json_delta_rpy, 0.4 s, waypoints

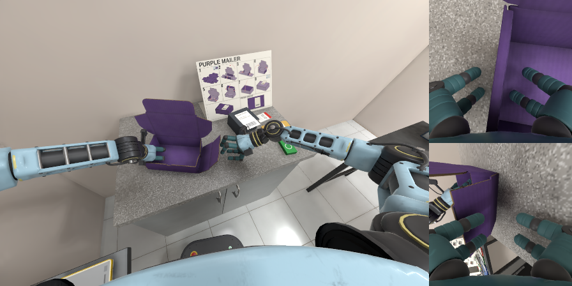R 454 -106 57, 9 83 -56, -5 -55 -83, 41, tips 19 -29 113, 19 29 113, -19 28 113, -19 -29 113. L 524 206 15, 49 -1 -87, -12 -99 -6, 58, tips 19 39 122, 19 -35 122, -19 -34 123, -19 21 115. Base. Camera 123 -14 566, 61 -10 -79, -16 -99 0

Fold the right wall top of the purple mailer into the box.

{"right": {"position": {"x": -5.8, "y": 2.4, "z": -1.6}, "rotation": {"roll": -0.6, "pitch": 0.2, "yaw": -2.1}, "grip": 0.36, "thumb": {"thumb_x": -0.1, "thumb_y": 0.3, "thumb_z": 0.1}, "index": {"index_x": 0.0, "index_y": 0.2, "index_z": 0.0}, "middle": {"middle_x": 0.0, "middle_y": 0.3, "middle_z": -0.1}, "ring": {"ring_x": 0.0, "ring_y": 0.7, "ring_z": -0.7}}, "left": {"position": {"x": -1.6, "y": -3.5, "z": 6.0}, "rotation": {"roll": 1.1, "pitch": 5.5, "yaw": -4.5}, "grip": 0.61, "thumb": {"thumb_x": 0.0, "thumb_y": 3.2, "thumb_z": 4.9}, "index": {"index_x": 0.0, "index_y": -6.4, "index_z": 5.2}, "middle": {"middle_x": 0.0, "middle_y": -10.3, "middle_z": 4.9}, "ring": {"ring_x": 0.0, "ring_y": 40.3, "ring_z": 12.1}}, "base": {"forward": -0.1, "left": -0.1, "turn_left": 0.0}}
